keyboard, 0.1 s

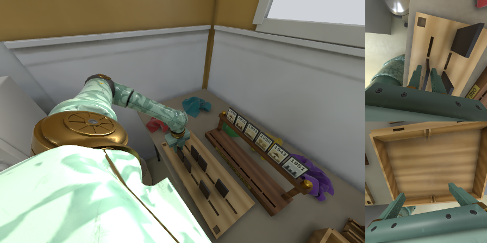R 450 424 -186, 1 100 0, 61 0 -79, 110. L -23 559 390, 0 100 0, 87 0 49, 24. Base. Camera 1406, 0 68 73, 100 0 0

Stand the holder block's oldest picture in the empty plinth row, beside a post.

L> x24
